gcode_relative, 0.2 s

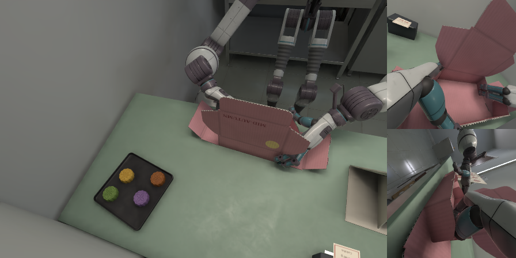R 788 -252 913, 59 9 -80, 9 98 18, 0, tips 21 54 150, 30 71 154, 6 69 154. L 772 -56 931, -17 -82 -55, -98 6 20, 119, tips 21 45 129, 30 -158 132, 7 -160 132. Base. Camera 1261 -119 1654, -49 -29 -82, -32 94 -14

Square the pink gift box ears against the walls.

T2 G91 G1 X2.6 Y-0.5 Z-1.6
T2 M100 (index) 0.0 -1.0 -1.1
T2 M100 (middle) -0.9 0.1 -0.1
